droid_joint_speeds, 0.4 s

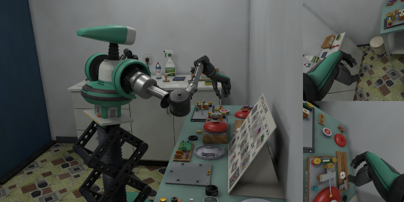R joints 38 69 -15 120 50 -88 22, 496 -371 193, 2 -29 -96, 100 6 1, 28, tips 15 26 124, 24 68 125, 6 68 125, -10 40 66, -22 39 60. L joints 15 49 23 127 57 -100 11, 431 365 192, 0 0 -100, -100 9 0, 30, tips 15 -24 125, 24 -69 126, 6 -69 125, -10 -41 66, -21 -39 59. Torso joints 238. Base. Camera -628 -1562 648, 48 83 -28, 86 -51 -7

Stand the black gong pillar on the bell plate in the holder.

[-0.03, 0.02, 0.03, 0.01, 0.02, 0.02, 0.00, 0.72, 0.000, 0.000, 0.000, 0.000, 0.000, 0.000, 0.000, 0.000, 0.000, 0.000, 0.000, 0.000, 0.000, 0.000, 0.000, 0.00, 0.00, 0.00, 0.02, 0.00, -0.01, 0.01, 0.69, 0.000, 0.000, 0.000, 0.000, 0.000, 0.000, 0.000, 0.000, 0.000, 0.000, 0.000, 0.000, 0.000, 0.000, 0.000, 0.000, -0.022, -0.007, -0.177]
